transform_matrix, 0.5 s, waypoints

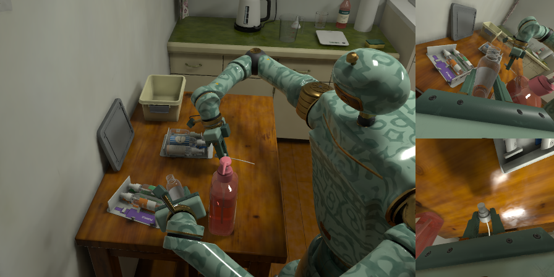R 383 -317 822, -25 26 -93, -49 -86 -11, 25. L 581 -86 919, -11 -93 -36, -96 0 28, 37. Base. Camera 687 585 1618, -21 -77 -60, -97 25 1
right matrix: 0.833 -0.495 -0.247 0.383 -0.436 -0.862 0.257 -0.317 -0.340 -0.106 -0.934 0.822; gripper: 0.025
left matrix: 0.258 -0.960 -0.108 0.581 -0.372 0.004 -0.928 -0.086 0.892 0.279 -0.357 0.919; gripper: 0.037
base: 0.000 0.000 0.000

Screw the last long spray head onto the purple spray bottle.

right matrix: 0.942 0.254 -0.218 0.461 0.333 -0.639 0.694 -0.254 0.037 -0.727 -0.686 0.939; gripper: 0.021
left matrix: 0.258 -0.960 -0.108 0.581 -0.373 0.004 -0.928 -0.086 0.891 0.280 -0.357 0.919; gripper: 0.032
